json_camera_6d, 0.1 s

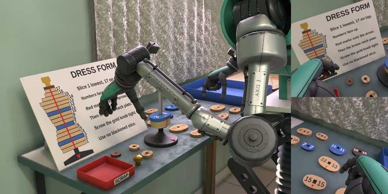R 290 -7 1555, -18 98 -10, -81 -9 58, 46, tips 15 4 125, 15 89 125, 6 43 74, -10 41 66, -21 39 60. L -53 42 1046, 26 80 54, 79 15 -60, 96, tips 15 12 123, 21 -106 124, 4 -106 125, -13 -107 122, -28 -104 102. Camera 496, -2 -96 -27
{"right": {"position": [0.290, -0.007, 1.555], "rotation": [-0.555, -0.185, -0.811, -0.813, -0.089, 0.576], "gripper": 0.046, "thumb": [0.015, 0.004, 0.125], "index": [0.015, 0.089, 0.125], "middle": [0.006, 0.043, 0.074], "ring": [-0.010, 0.041, 0.066], "little": [-0.021, 0.039, 0.060]}, "left": {"position": [-0.053, 0.042, 1.046], "rotation": [0.560, -0.580, 0.591, 0.788, 0.152, -0.597], "gripper": 0.096, "thumb": [0.015, 0.012, 0.123], "index": [0.021, -0.106, 0.124], "middle": [0.004, -0.106, 0.125], "ring": [-0.013, -0.107, 0.122], "little": [-0.028, -0.104, 0.102]}}

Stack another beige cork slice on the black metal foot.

{"right": {"position": [0.313, 0.012, 1.589], "rotation": [-0.544, -0.170, -0.822, -0.814, -0.129, 0.566], "gripper": 0.047, "thumb": [0.015, 0.005, 0.125], "index": [0.015, 0.089, 0.125], "middle": [0.006, 0.043, 0.074], "ring": [-0.010, 0.041, 0.066], "little": [-0.021, 0.039, 0.059]}, "left": {"position": [-0.053, 0.042, 1.046], "rotation": [0.560, -0.580, 0.591, 0.788, 0.152, -0.597], "gripper": 0.096, "thumb": [0.015, 0.012, 0.123], "index": [0.021, -0.106, 0.124], "middle": [0.004, -0.106, 0.125], "ring": [-0.013, -0.107, 0.122], "little": [-0.028, -0.104, 0.102]}}
